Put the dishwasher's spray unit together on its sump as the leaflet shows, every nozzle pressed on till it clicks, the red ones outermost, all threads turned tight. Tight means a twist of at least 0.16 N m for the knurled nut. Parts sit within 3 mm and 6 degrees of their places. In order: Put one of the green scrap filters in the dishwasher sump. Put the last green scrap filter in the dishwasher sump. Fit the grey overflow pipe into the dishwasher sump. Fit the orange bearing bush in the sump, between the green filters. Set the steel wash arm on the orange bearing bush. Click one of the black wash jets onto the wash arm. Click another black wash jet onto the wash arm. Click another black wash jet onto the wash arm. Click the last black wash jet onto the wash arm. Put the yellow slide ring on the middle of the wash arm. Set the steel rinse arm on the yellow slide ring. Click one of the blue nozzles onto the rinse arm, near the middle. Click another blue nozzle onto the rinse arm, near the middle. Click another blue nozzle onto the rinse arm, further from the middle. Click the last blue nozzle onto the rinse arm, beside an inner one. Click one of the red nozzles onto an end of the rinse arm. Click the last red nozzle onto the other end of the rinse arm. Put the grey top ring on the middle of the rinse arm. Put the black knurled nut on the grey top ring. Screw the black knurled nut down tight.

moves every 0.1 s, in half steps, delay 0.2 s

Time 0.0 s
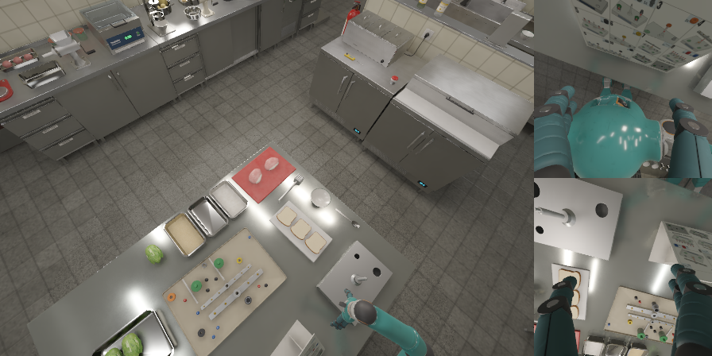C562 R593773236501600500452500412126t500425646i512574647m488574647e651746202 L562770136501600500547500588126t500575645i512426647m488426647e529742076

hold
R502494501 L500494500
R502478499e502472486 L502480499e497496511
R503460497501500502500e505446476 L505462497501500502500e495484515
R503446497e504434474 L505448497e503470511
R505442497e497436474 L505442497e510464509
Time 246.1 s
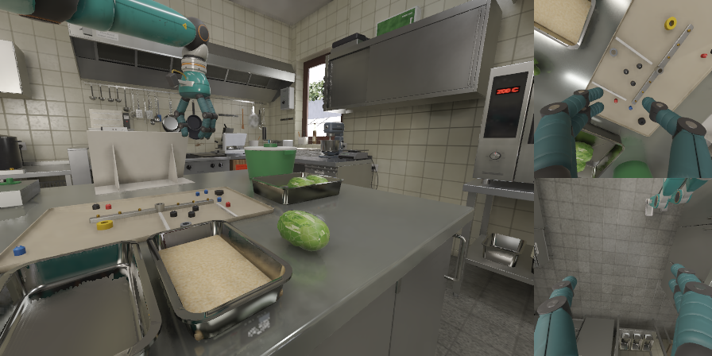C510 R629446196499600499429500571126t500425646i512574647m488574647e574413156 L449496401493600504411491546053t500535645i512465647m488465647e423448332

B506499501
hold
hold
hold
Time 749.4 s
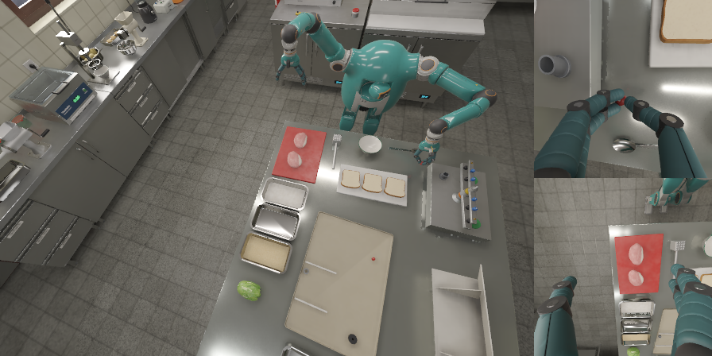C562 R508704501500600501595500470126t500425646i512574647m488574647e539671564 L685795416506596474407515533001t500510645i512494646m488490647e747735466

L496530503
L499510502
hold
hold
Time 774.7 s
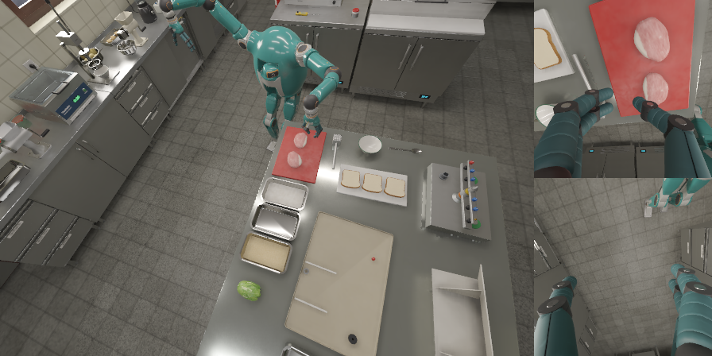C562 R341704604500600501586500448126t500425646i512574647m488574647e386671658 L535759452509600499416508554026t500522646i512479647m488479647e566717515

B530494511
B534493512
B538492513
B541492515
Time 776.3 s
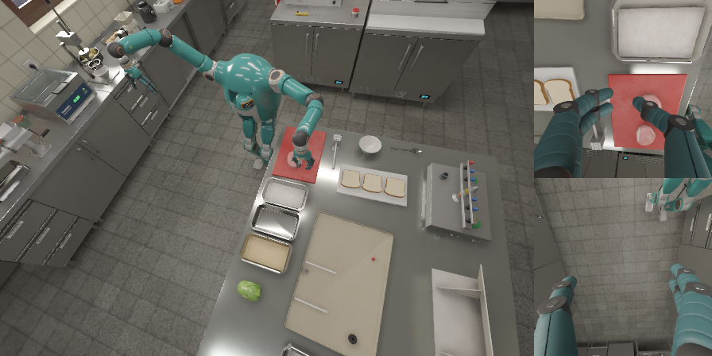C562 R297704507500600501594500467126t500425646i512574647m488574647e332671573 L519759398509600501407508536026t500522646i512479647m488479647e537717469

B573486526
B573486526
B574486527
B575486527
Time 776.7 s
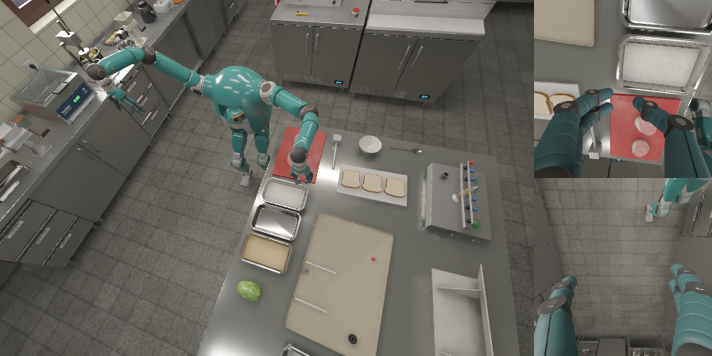C562 R286704468500600501597500475126t500425646i512574647m488574647e316671537 L515759377509600502404508528026t500522646i512479647m488479647e528717449

B575485527
B574485526
B574485527
B573486526
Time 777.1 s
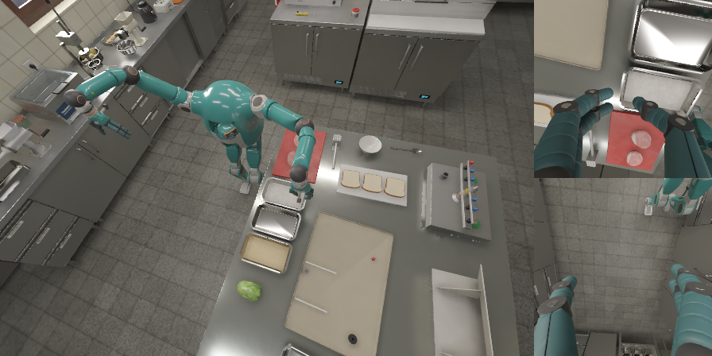C562 R278704428500600501598500483126t500425646i512574647m488574647e302671498 L514759355509600503402508520026t500522646i512479647m488479647e521717428

B572486526
B571486525
B569486525
B568487525
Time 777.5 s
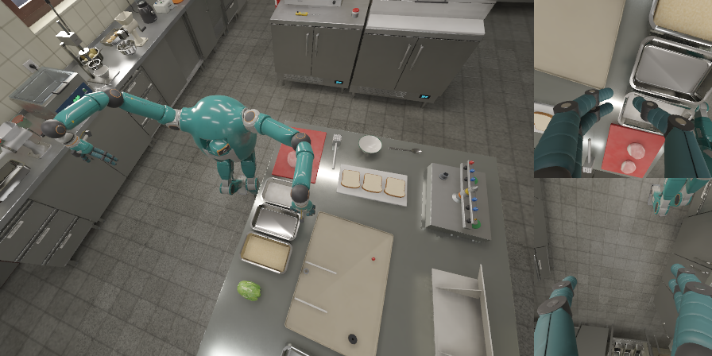C562 R273704387500600501600500490126t500425646i512574647m488574647e292671460 L514759334509600504401508513026t500522646i512479647m488479647e515717407

B566487524
B564487523
B561488522
B559489521
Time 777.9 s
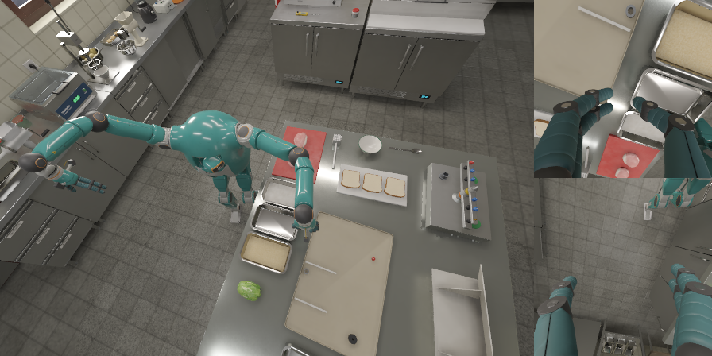C562 R272704350500600501600500498126t500425646i512574647m488574647e285671423 L516759314508600504400508505026t500522646i512479647m488479647e511717387

B556489520
B553489519
B550490518
B547490517
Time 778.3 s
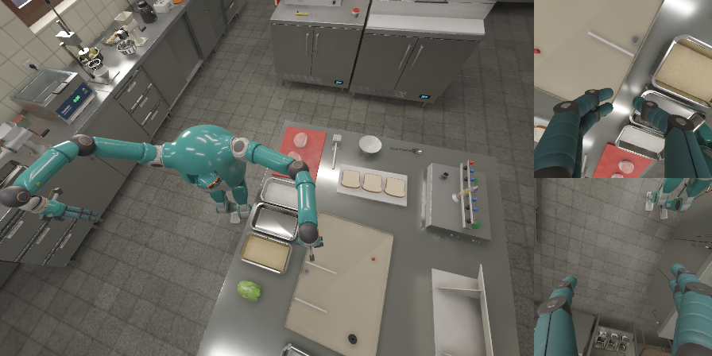C562 R273704317500600501600500504126t500425646i512574647m488574647e281671390 L519759297508600505400508499026t500522646i512479647m488479647e509717369

B543491516
B539492514
B535493513
B532493511
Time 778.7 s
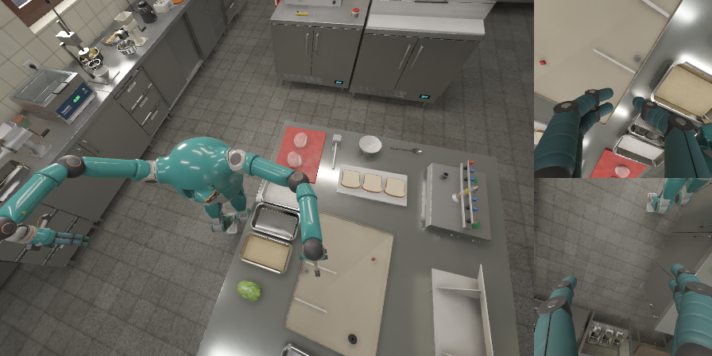C562 R275704292500600501600500509126t500425646i512574647m488574647e279671364 L521759284508600505401508494026t500522646i512479647m488479647e509717355

B528494510
B524495508
B519496507
B515497506
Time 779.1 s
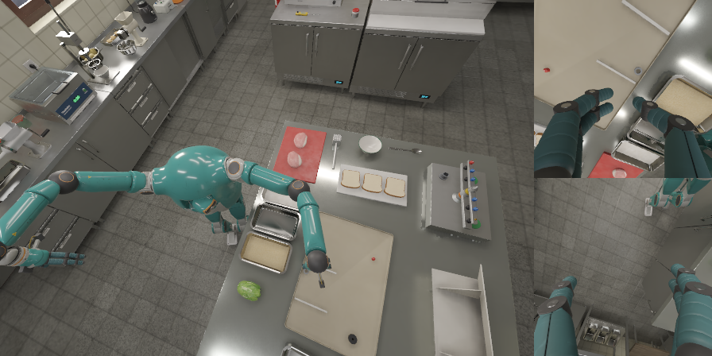C562 R277704275500600501599500512126t500425646i512574647m488574647e279671347 L524759275508600506401508491026t500522646i512479647m488479647e508717345

B511498504
B507498502
hold
hold
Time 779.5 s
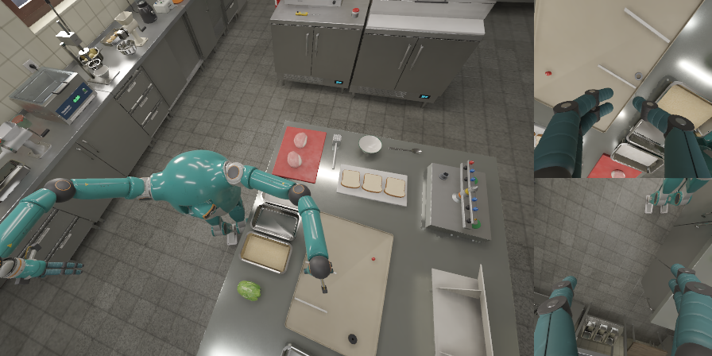C562 R278704268500600501599500514126t500425646i512574647m488574647e279671338 L525759272508600506401508489026t500522646i512479647m488479647e509717341

hold
hold
hold
hold
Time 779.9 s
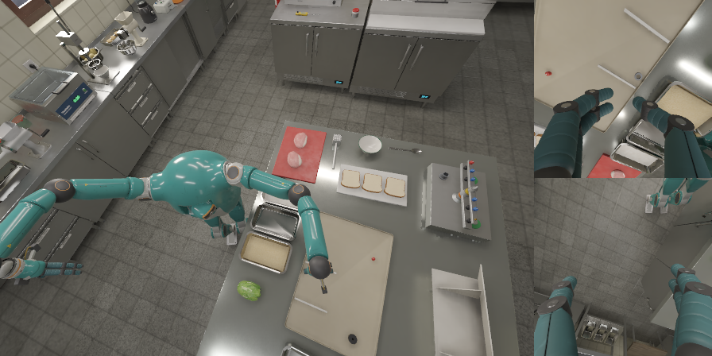C562 R278704268500600501599500514126t500425646i512574647m488574647e279671337 L525759272508600506401508489026t500522646i512479647m488479647e508717340

hold
hold
B501501500
B505506503
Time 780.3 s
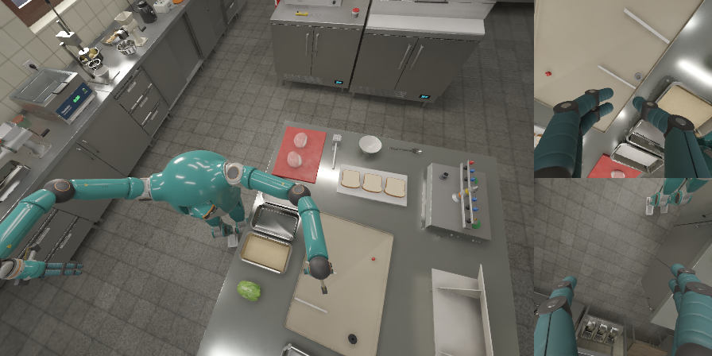C562 R278704267500600501599500514126t500425646i512574647m488574647e279671337 L525759271508600506401508489026t500522646i512479647m488479647e509717340

B511512507
B515516509
B513514507
B507508504
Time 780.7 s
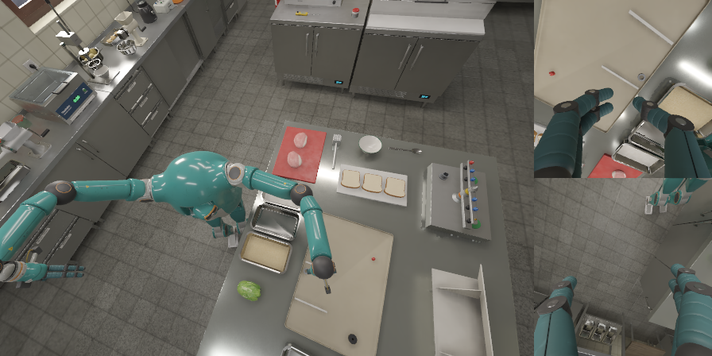C562 R283704264500600501599500515126t500425646i512574647m488574647e282671334 L529758271508600505401508488026t500522646i512479647m488479647e512717340

hold
hold
hold
hold
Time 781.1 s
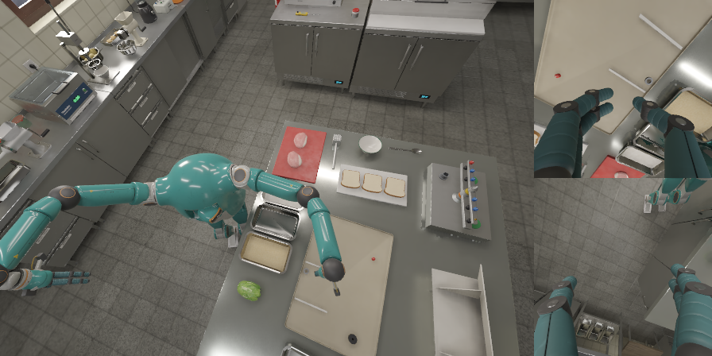C562 R288704260500600501599500516126t500425646i512574647m488574647e288671330 L535759270507600506401508487026t500522646i512479647m488479647e517717338

hold
hold
hold
hold
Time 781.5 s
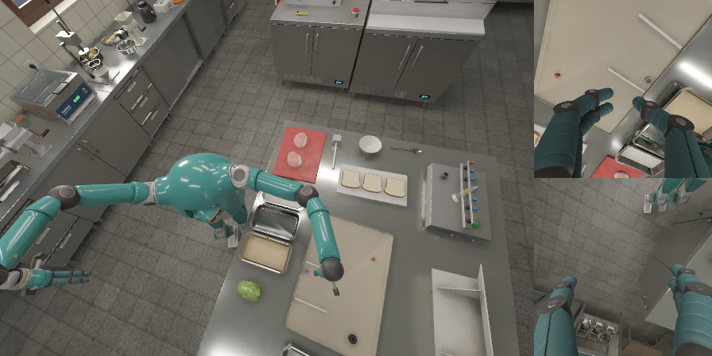C562 R288704260500600501599500516126t500425646i512574647m488574647e287671330 L534759270507600506401508487026t500522646i512479647m488479647e516717339

hold
L523492505498496497500t500499500i500501500m500501500
L547486513495492493500
L571502520490488490500
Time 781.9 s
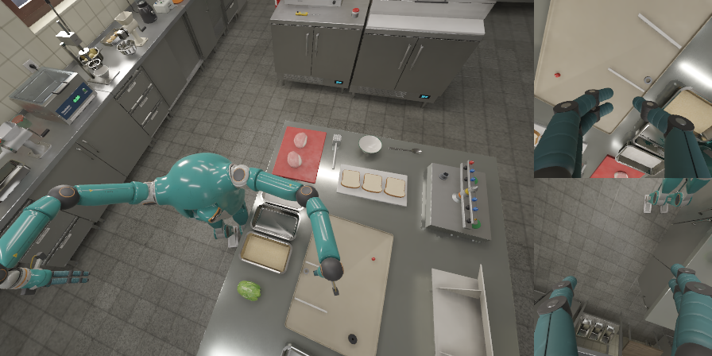C562 R288704260500600501599500516126t500425646i512574647m488574647e287671330 L535759270508600506401508487026t500522646i512479647m488479647e516717339

L589524525488482487500
L597540526485480486500
L597546526484480484500
L595550526484480484500
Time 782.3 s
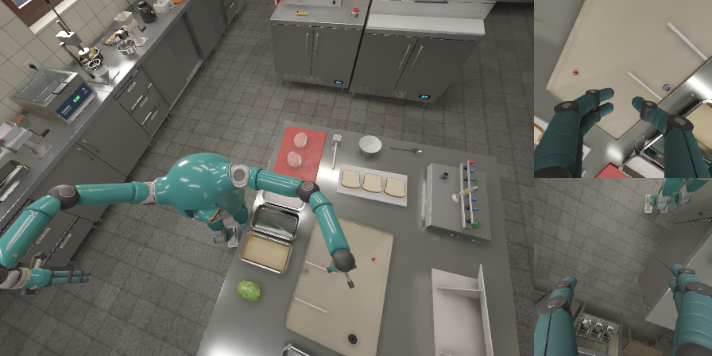C562 R288704260500600501599500516126t500425646i512574647m488574647e287671330 L551761275515599500404515475024t500521645i512480647m488480647e519717343

L594552524482478486500
L591556524482480486500
L588560523482480486500
L588562523480480485500
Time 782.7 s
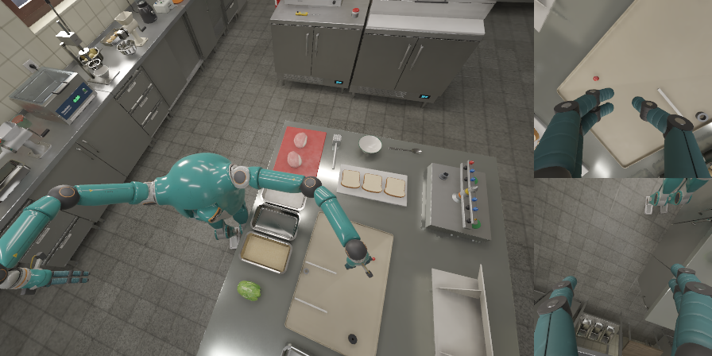C562 R288704260500600501599500516126t500425646i512574647m488574647e287671330 L570770280525596492410520461024t500521645i512480647m488480647e522720351

L585564523480480485500
L581570521479482488500
L573574519480484490500
L552566514486488490500
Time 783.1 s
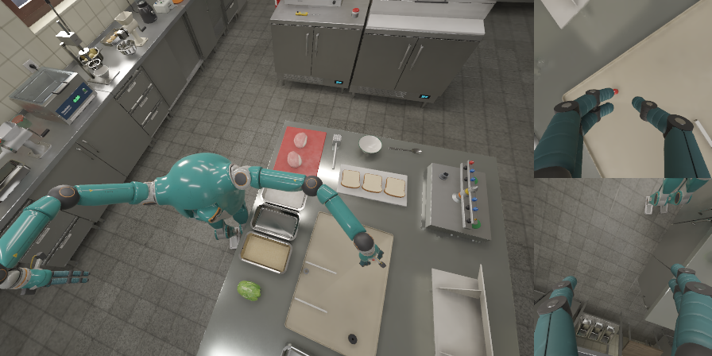C562 R288704260500600501599500516126t500425646i512574647m488574647e287671330 L591785285538591483421523443024t500521645i512480647m488480647e523726355

L530554508491492494500
L514532502
hold
hold
